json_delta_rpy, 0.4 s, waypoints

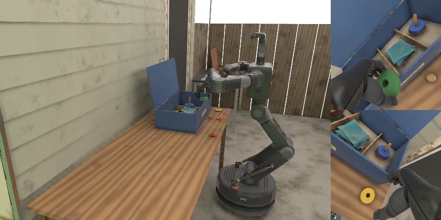R 337 -219 977, -21 0 -98, 98 0 -21, 87, tips 15 -4 124, 21 98 125, 4 98 125, -12 98 122, -28 98 106. L 401 142 1001, -16 3 -99, -97 17 17, 75, tips 15 -4 125, 21 -93 126, 4 -94 125, -12 -90 121, -27 -91 109. Base. Camera -21 2176 1572, 33 -89 -31, -94 -35 1

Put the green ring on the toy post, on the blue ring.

{"right": {"position": {"x": -0.3, "y": -0.2, "z": 0.2}, "rotation": {"roll": 0.5, "pitch": -0.5, "yaw": 0.3}, "grip": 0.90, "thumb": {"thumb_x": 0.3, "thumb_y": -0.3, "thumb_z": -0.5}, "index": {"index_x": 0.0, "index_y": 0.1, "index_z": 0.0}, "middle": {"middle_x": 0.0, "middle_y": 0.1, "middle_z": -0.1}, "ring": {"ring_x": -0.1, "ring_y": 0.6, "ring_z": 0.1}, "little": {"little_x": 0.0, "little_y": 0.2, "little_z": 0.4}}, "left": {"position": {"x": 40.0, "y": -66.5, "z": -0.9}, "rotation": {"roll": -0.1, "pitch": -0.7, "yaw": -0.5}, "grip": 0.64, "thumb": {"thumb_x": -1.0, "thumb_y": -15.0, "thumb_z": 0.0}, "index": {"index_x": -0.6, "index_y": 9.0, "index_z": 0.8}, "middle": {"middle_x": 0.2, "middle_y": 4.4, "middle_z": 0.0}, "ring": {"ring_x": 0.2, "ring_y": 1.5, "ring_z": 0.0}, "little": {"little_x": 0.0, "little_y": -0.1, "little_z": 0.4}}, "base": {"forward": -0.5, "left": 0.4, "turn_left": 0.0}}
